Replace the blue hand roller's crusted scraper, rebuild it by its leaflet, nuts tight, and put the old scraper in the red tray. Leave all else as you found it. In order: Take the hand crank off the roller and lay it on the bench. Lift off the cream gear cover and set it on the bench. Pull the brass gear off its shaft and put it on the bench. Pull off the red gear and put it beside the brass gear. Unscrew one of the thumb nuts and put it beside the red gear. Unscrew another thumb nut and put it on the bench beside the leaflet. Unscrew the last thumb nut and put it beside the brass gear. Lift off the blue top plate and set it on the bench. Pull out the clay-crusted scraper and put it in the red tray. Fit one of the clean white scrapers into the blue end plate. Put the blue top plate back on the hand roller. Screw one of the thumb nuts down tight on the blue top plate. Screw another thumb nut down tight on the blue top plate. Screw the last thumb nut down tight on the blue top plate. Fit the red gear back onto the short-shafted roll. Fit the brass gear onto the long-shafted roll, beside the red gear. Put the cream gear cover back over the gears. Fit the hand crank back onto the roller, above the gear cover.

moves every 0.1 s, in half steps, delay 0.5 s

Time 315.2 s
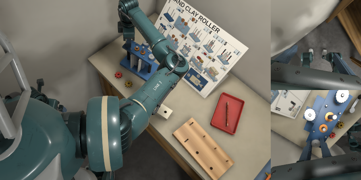C564 R497711411500600500503500400026e534660345 L411745342502599517599500486110e365716278

R499480497500492500500
R498462495500480500500
R495462492500464500500
R495476490500450500508
R494488487498444499500
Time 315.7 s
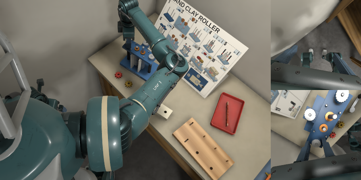C564 R497711411500600500502500400036e534660345 L411745342502599517599500486110e365716278

R494494487498442499500
R490498486500434500500
R491502484500424500500
R490506481500412500500
R488506479497406501500
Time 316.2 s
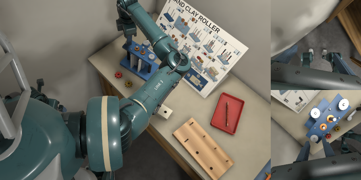C564 R496704409500600500531500405042e535657345 L411745342502599517599500486110e365716278

R488508479497404501500
R487508478500402500500
R488508479500402500500
R488508479498404499500
R488510479498404499500
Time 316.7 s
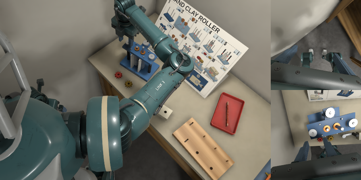C564 R493704404500600500588500453044e537656344 L411745342502599517599500486110e365716278

R488512479500406500500
R490516481499414502500
R491520484497420501500
R489532483498416499500
R488548481500408500500
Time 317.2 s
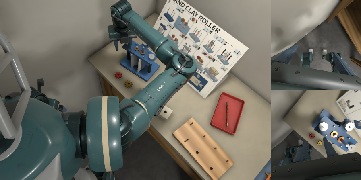C564 R490706399501600500596500530044e539656342 L411745342502599517599500486110e365716278

R490566481499404502500
R490580480499404502500
R490584481500410500500
R489582483500418500500
R493564489500436500500
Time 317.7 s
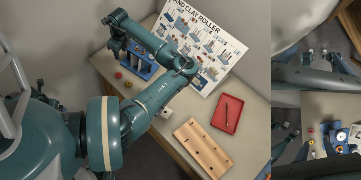C564 R487714394500600500538500592044e540658340 L411745342502599517599500486110e365716278

R496542492500456500500
R499520496500478500500
R499506497
hold
hold
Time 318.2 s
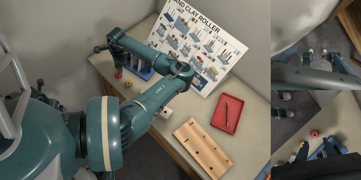C564 R485733390500600500468500595044e539663339 L411745342502599517599500486110e365716278

R497520501500502500500
R496540501500504500500
R496550499
R500542500
R500526500
hold
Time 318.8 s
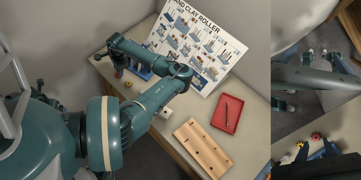C564 R485737389500600500455500589044e539665339 L411745342502599517599500486110e365716278

hold
R500500500500500500496
hold
R500500500500500500496
hold
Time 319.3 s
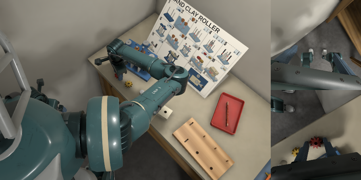C564 R484746389500600500457501590044e536669339 L411745342502599517599500486110e365716278

R500500500500500500496
hold
R502500501500500500496
hold
hold
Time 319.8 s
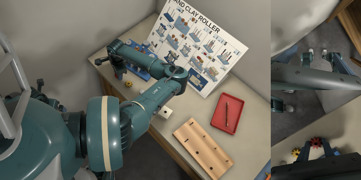C564 R484747389500600500457501590036e536669339 L411745342502599517599500486110e365716278

hold
R504478501500504500500
R507452505500508500500
R512424509500514500500
R515410512500516500500e521456501
R519400513500518500500
R519398513500520500500
R521398514500522500500
R524404515498522499500
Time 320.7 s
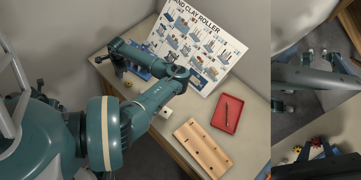C564 R485740390500600500460500592036e539665339 L411745342502599517599500486110e365716278

R526424518498524499500
R529446519500530500500
R536466524500536500500
R543476528500540500500
R544478531500544500500
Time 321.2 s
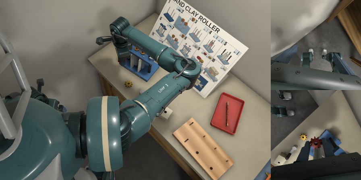C564 R490714393500600500477500597036e543654339 L411745342502599517599500486110e365717278

R542476530501544498500
R534492523501536498500
R526514518501524498500
R514530509500514500500
R505534504
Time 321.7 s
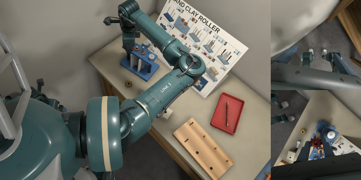C564 R499702399500600499508501600036e544651339 L411745342502599517599500486110e365717278

R502524501
hold
hold
hold
R500502500
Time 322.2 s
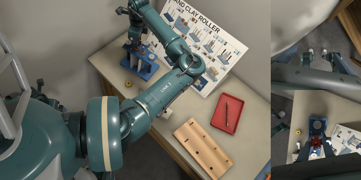C564 R506704404500600499532501595036e543652339 L411745342502599517599500486110e365717278

R498504499502500501500
R498508499
R500510500
R500510500
R500510500
R500508500
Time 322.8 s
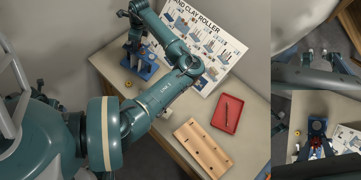C564 R506706404500600499532501595036e544652339 L411745342502599517599500486110e365717278

R500510500
R500510500
R500510500
R500506500
R500506500
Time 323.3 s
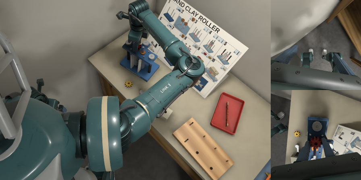C564 R506709404500600500532500595036e544653338 L411745342502599517599500486110e365717278

hold
hold
R500500500
hold
hold
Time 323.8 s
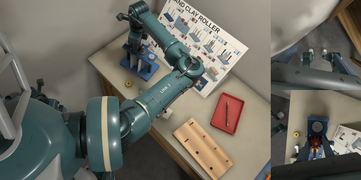C564 R506710404500600500532500595036e543654339 L411745341502599517599500486110e365716278

hold
R501500503500500500514
R501500503500500500508
R500500500
hold
R499492497
R499474497501502498500
R497456490501504498500
R492452476500508500500
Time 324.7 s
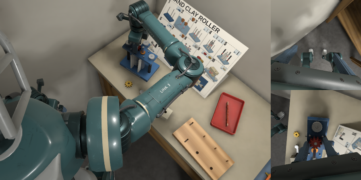C564 R506710404500600499532501595044e543654339 L411745342502599517599500486110e365717278

R485466459500514500500
R480492442500518500500
R478520432500522500500
R478552432499522502500
R479576439499520502500
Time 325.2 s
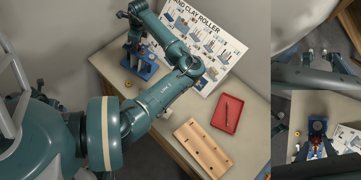C564 R505704403501600500534500594044e545651338 L411745342502599517599500486110e365717278

R482590451500516500500
R484596460500512500500
R488596468499510502500
R491588473499510502500
R492568480
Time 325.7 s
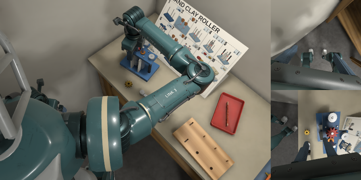C564 R500708387500600500550500587044e551654330 L411745341502599517599500486110e365717278

R496544488500504500500
R498520495
hold
hold
R500518500
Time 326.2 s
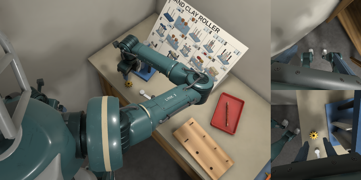C564 R497732378500600500559500581044e551661327 L411745342502599517599500486110e365717278

R500538500500498500500
R501550498
R500542500
R500526500
hold
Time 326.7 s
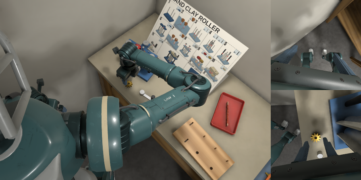C564 R497736377500600500560500580044e550662327 L411745342502599517599500486110e365717278

hold
R500500500500500500496
hold
R500500500500500500496
hold
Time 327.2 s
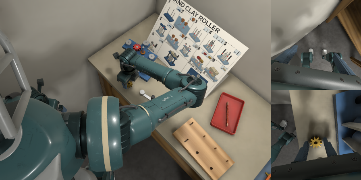C564 R497746377500600500559500581044e548666327 L411745342502599517599500486110e365717278

R500500500500500500496
hold
R500500500500500500496
hold
hold
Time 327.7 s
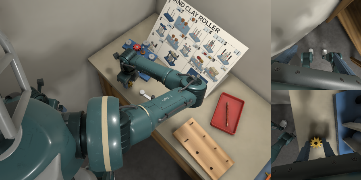C564 R497746377500600500559500581037e548666327 L411745342502599517599500486110e365717278

R503476503
R506448506
R510418514e515462499
R511404517
R516396521
R517396523
R522398527
R525400532
R529404538
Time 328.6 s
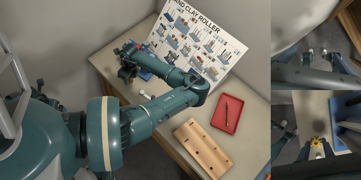C564 R498733379500600500559500581037e551660327 L411745342502599517599500486110e365716278

R531412543
R536432547
R537456550501502498500
R531484543
R523508532
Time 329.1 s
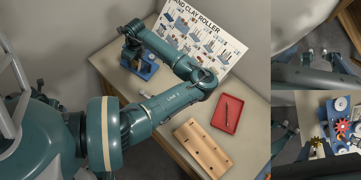C564 R504706386500600500559500581037e552651328 L411745342502599517599500486110e365716278

R515526518
R505534508
R501524503
R500510500
hold
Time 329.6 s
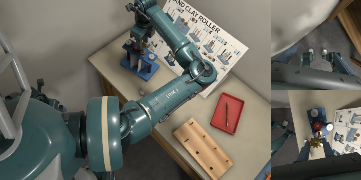C564 R512694398500600500560500580037e549649333 L411745342502599517599500486110e365716278

hold
R499502497
R499504497
R499508497500502500500
R499510497
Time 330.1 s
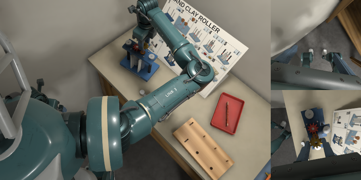C564 R513700399500600500560500580037e549650333 L411745342502599517599500486110e365716278

R499514497
R500500500500500500500
hold
hold
hold
hold
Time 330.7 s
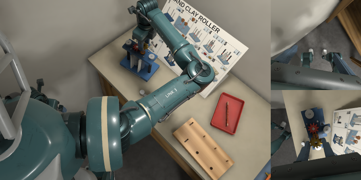C564 R513700399500600501560499580037e549650332 L411745341502599517599500486110e365716278

hold
hold
R499502497
R499504497
R500506500497500501500
R502508501
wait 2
